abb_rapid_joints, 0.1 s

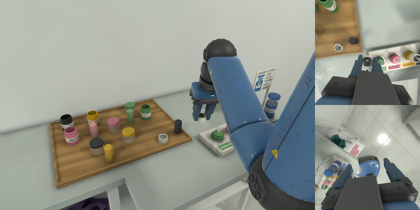R joints 0 38 77 0 -115 10, 637 -213 205, 0 0 -100, -17 -99 0, 94. L joints 11 -1 116 -1 -101 2, 464 293 110, 24 6 -97, 24 -97 0, 30. Torso joints 764. Base. Camera -103 397 475, 86 6 -51, 8 -100 1
T_ROB_R: MoveAbsJ [-0.3,38.2,77.1,0.0,-115.3,10.0], vmax, fine, tool0;
T_ROB_R: g_MoveTo 94.0;
T_ROB_L: MoveAbsJ [11.0,-0.6,115.7,-0.8,-100.7,2.4], vmax, fine, tool0;
T_ROB_L: g_MoveTo 30.2;
Set_torso [764.4];
Set_base [0.0,0.0,0.0];

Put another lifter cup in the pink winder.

T_ROB_R: MoveAbsJ [-0.2,38.2,77.1,0.0,-115.2,10.0], vmax, fine, tool0;
T_ROB_L: MoveAbsJ [3.2,1.0,115.2,-0.6,-101.7,2.7], vmax, fine, tool0;
T_ROB_L: g_MoveTo 26.3;
